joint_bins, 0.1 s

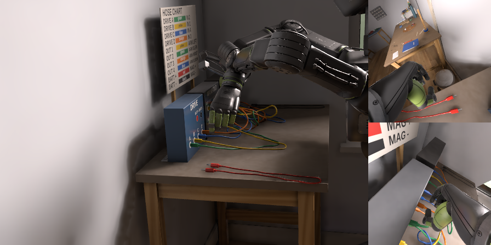R joints 118 24 -117 83 -90 99 -34, 558 -207 126, 19 9 -98, -1 -100 -9, 9, tips 18 30 106, 18 65 107, 7 44 72, -10 41 63, -22 40 57. L joints 128 42 -121 111 -94 104 -26, 469 285 137, 24 0 -97, 1 -100 0, 9, tips 18 -30 106, 18 -65 108, 7 -43 74, -10 -40 66, -22 -39 59. Torso joints 256. Base. Camera 137 1486 504, 32 -91 -26, -95 -31 -7

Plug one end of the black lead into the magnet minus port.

134 131 127 143 128 132 137 25 128 128 128 128 128 128 128 128 128 128 128 129 128 128 128 128 128 128 128 128 128 128 25 128 128 128 128 128 128 128 128 128 128 128 128 128 128 128 128 128 128 128
